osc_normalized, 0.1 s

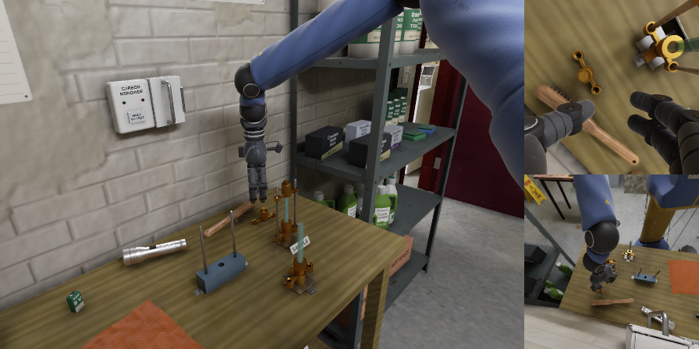R 713 -673 973, -1 1 -100, -57 82 2, 40, tips 0 -32 176, 15 31 178, -15 31 178. Base. Camera 250 100 1415, 46 -80 -39, -87 -48 -3

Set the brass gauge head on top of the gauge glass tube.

[0.016, -0.086, -0.072, -0.007, 0.010, 0.030, 0.47, 0.000, 0.000, 0.000, 0.000, 0.000, 0.000, 0.000, 0.000, 0.000, 0.000, 0.000, 0.000]
